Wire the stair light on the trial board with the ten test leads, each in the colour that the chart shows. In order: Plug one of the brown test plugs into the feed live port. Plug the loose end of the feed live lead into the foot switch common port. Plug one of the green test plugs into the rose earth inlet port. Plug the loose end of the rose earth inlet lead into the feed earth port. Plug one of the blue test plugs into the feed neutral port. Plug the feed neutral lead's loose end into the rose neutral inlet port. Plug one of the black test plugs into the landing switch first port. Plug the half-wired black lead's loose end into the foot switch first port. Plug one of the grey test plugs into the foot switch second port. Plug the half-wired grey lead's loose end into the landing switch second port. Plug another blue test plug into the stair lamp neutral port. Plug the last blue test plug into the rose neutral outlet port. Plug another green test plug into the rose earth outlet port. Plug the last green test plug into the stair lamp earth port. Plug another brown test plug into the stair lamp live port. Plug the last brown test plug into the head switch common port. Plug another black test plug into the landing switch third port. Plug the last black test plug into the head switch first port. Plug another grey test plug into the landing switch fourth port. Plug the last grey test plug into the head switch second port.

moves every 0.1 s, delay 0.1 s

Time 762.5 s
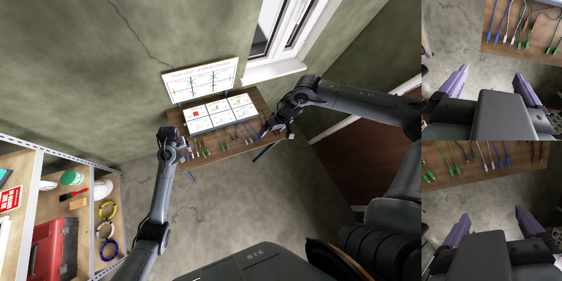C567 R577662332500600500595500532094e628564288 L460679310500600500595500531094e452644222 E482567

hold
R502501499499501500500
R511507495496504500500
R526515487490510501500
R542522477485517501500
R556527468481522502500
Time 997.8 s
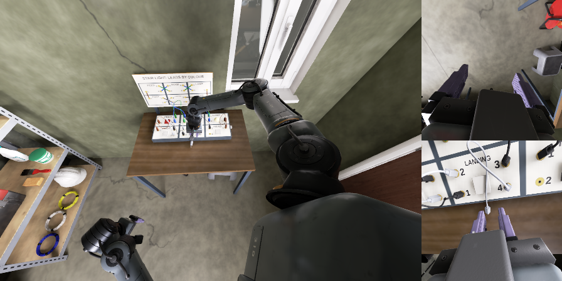C557 R470695384493600505600507495028e537592360 L418682248500600500536500593094e480647186 E431557

R489510494485516493500
R493505497491510496500
R497502500497504499500
hold
hold
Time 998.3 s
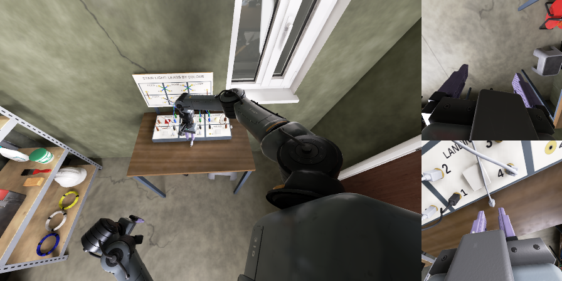C557 R466698383499600490598499478028e523595355 L418681248500600500536500593094e480647186 E431557

R498509498507504493500
R496519496512507487500e469517480
R496524495509505491500e472522479
R502524498503502496500e485519483
R506520502e491514488
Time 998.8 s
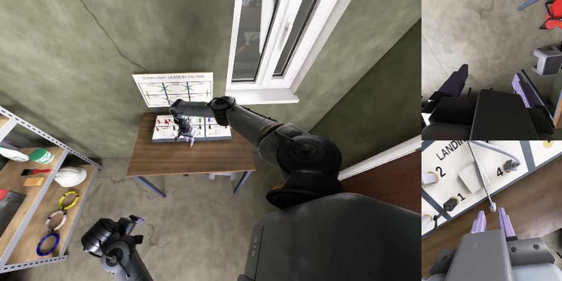C557 R465706381511599501595490471028e513603348 L417681248500600500536500593094e480647186 E431557

R503515501501500500472e494511492
R499508500
hold
hold
hold
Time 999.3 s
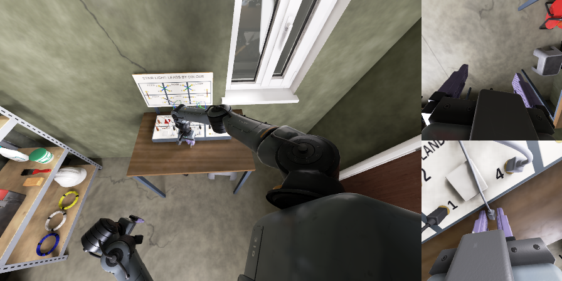C557 R466711381511599502595490470014e511606345 L418682248500600500536500593094e480647186 E431557

R500500500
hold
hold
R501488500
R502476500501498500500
R507472500505495501500
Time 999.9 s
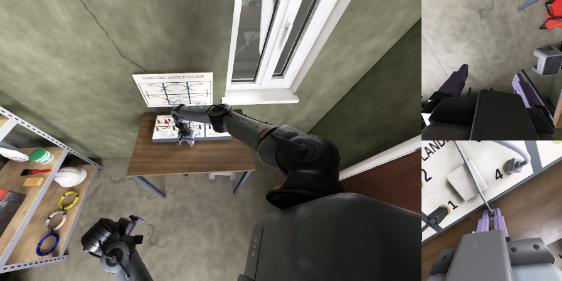C557 R467706382511599503595490471012e516603349 L418682248500600500536500593094e480647186 E431557

R512473498508491502500e546495521
R517476498512486503500e553500517
R518478499515482504500e554495515
R519480499517479505500
R519482498517478505500
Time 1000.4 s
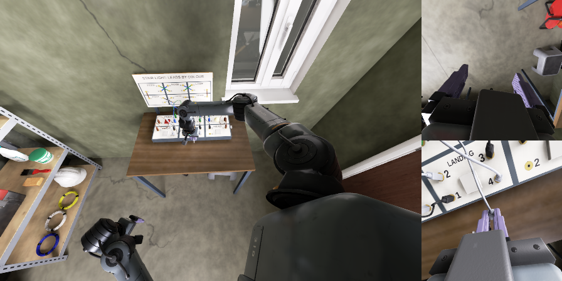C557 R474694381502596526600500494012e544599359 L418681248500600500536500593094e480647186 E431557

R521485499517479505500
R523486501517480505500
R526490504517485505500
R528494508517491505500
R528497510518493505500
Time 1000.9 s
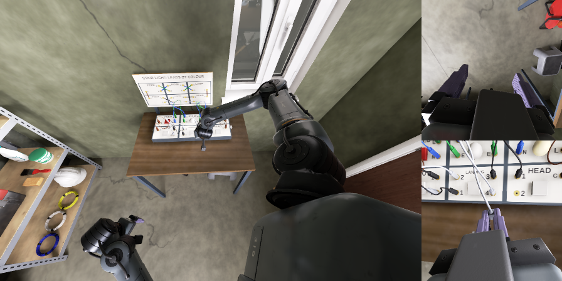C557 R488686383481582554596504529012e567586361 L418681248500600500536500593094e480647186 E431557

R525500513517495505500
R522504516515496504500
R519507518514496504500
R512511522511497503500
R501516525507498502500
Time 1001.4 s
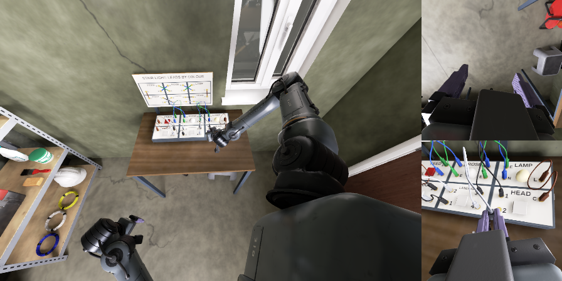C557 R501689392470561573593500538012e573585360 L418681248500600500536500593094e480647186 E431557

R494519520
R495519510
R498514503500500500500
hold
hold
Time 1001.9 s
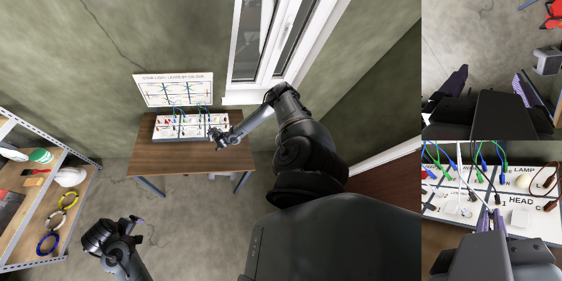C557 R499697398469559575592500539012e569592359 L418681248500600500536500593094e480647186 E431557

R499503501
R499507501
R500509499
R500507500
R500504500
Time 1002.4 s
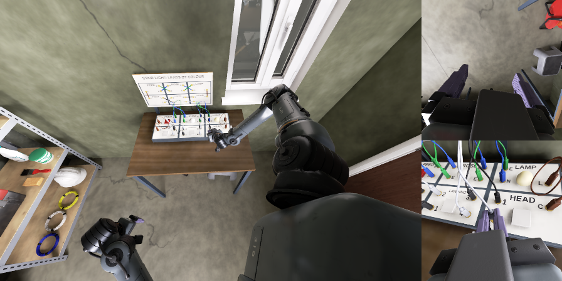C557 R499700398469559575592500539012e568595359 L418681248500600500536500593094e480647186 E431557

hold
hold
R500506500
R500511500
R500512500
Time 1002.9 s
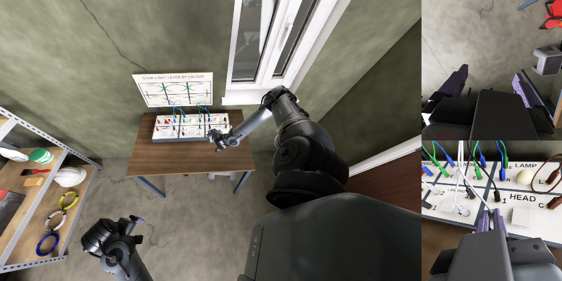C557 R499701398469559575592500538012e568596358 L418681248500600500536500593094e480647186 E431557

R500513500
hold
hold
R500506500
R500503500
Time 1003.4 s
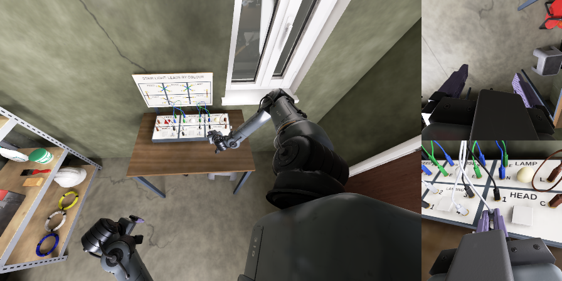C557 R499702398468557576592500538012e567598358 L418682249500600500536500593094e480647186 E431557

R500502500
hold
hold
R500502500500499499510
R500502500500499499509
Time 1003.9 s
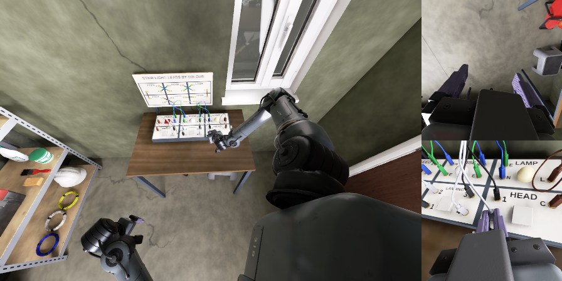C557 R499702398468558575592500539012e568597358 L418681248500600500536500593094e480647186 E431557

R500502500499500500500
hold
hold
hold
hold
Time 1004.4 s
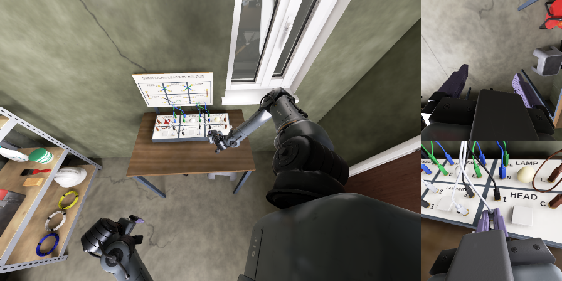C557 R499703398468559575592500539021e568597358 L418681248500600500536500593094e480647186 E431557

hold
R501495496
R505488489
R508483482500500500539
R509480477500501501500
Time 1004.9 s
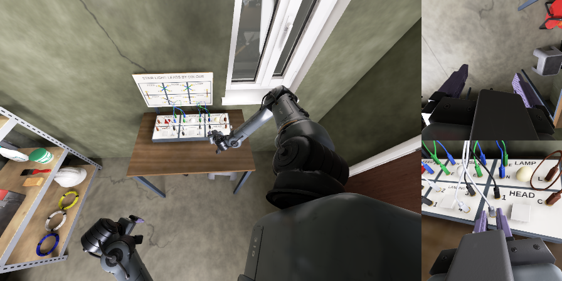C557 R501698394468559574592500539021e570593359 L418681248500600500536500593094e480647186 E431557

R510477471498502501500
R512475464495503499500
R513474461494503497500
R513474461495502496500
R510479467496500496500
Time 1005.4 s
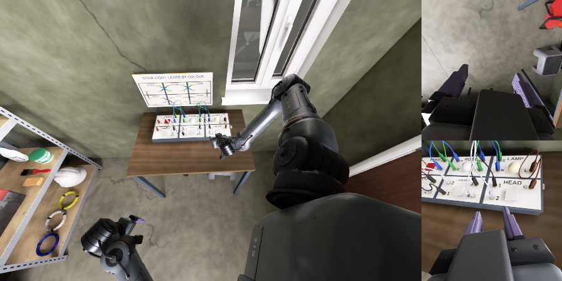C557 R508683372474566570594500535060e576582360 L418681248500600500536500593094e480647186 E431557

R507486477497500497500
R504492488499500498500
hold
R501500499
hold
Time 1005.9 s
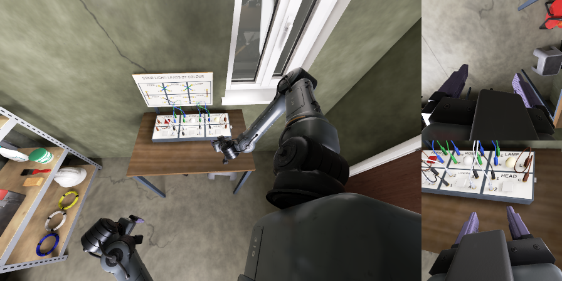C557 R510680368475568569594498535060e577579360 L418681248500600500536500593094e480647186 E431557

hold
hold
hold
hold
hold
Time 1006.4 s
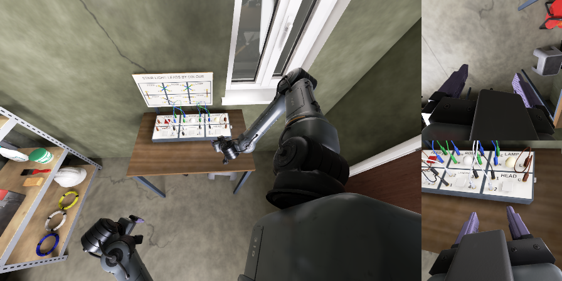C557 R510680368475568569594498535060e577579360 L418681248500600500536500593094e480647186 E431557

hold
hold
hold
hold
hold
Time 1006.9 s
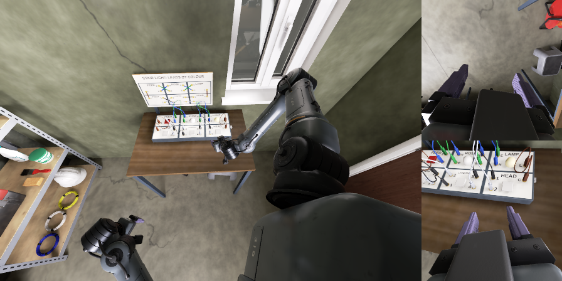C557 R510680368475568569594498535060e577579360 L418681248500600500536500593094e480647186 E431557

done
